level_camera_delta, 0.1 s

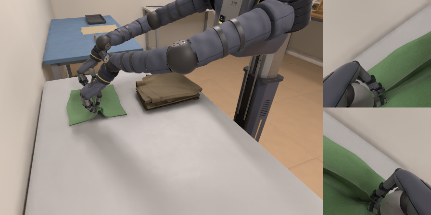R -363 493 925, 1 100 -7, -93 -1 -37, 4, tips 19 33 125, 21 51 126, 6 52 127, -13 47 122, -28 49 109. L -290 492 738, -4 100 6, 93 1 37, 2, tips 17 -32 125, 22 -49 125, 7 -49 126, -13 -47 122, -28 -49 109. Base. Camera 534, 0 56 83, 100 0 0

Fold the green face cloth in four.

R500486500500500500496t500534485i498480491m498488494r500500499l500501500 L500486500500500500498t503464485i497519491m498510495r500500500l500500500 B500500500
